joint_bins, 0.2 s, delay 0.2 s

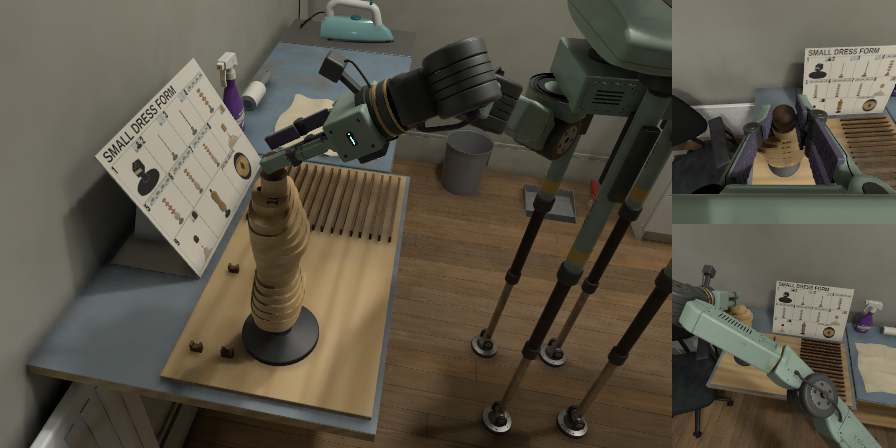R joints -43 118 -84 30 -138 101 65, 745 506 390, 82 -13 -55, -16 -99 -1, 29. Torso joints 602. Base. Camera 643 1059 756, 3 -76 -65, -100 -8 4

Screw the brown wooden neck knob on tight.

130 128 129 131 129 128 128 82 128 128 128 128
